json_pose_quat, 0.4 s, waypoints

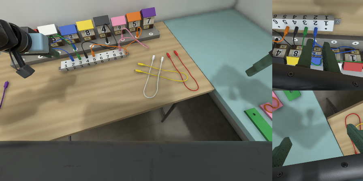R 428 -391 185, 8 1 -100, -7 100 1, 110. L 540 313 140, 53 3 -85, -5 100 0, 20. Base. Head 0 60. Camera 213 0 444, 50 0 -87, 0 -100 0
{"right": {"position": [0.428, -0.391, 0.185], "rotation": [0.039, -0.037, 0.999, 0.004], "gripper": 0.110}, "left": {"position": [0.540, 0.313, 0.140], "rotation": [0.274, -0.022, 0.961, 0.008], "gripper": 0.020}, "base": [0.000, 0.000, 0.000], "head": [0.001, 1.052]}

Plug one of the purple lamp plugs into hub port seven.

{"right": {"rotation": [0.038, -0.037, 0.999, 0.004]}, "left": {"position": [0.517, 0.346, 0.137], "rotation": [0.177, 0.170, 0.969, -0.032]}, "head": [-0.002, 1.051]}
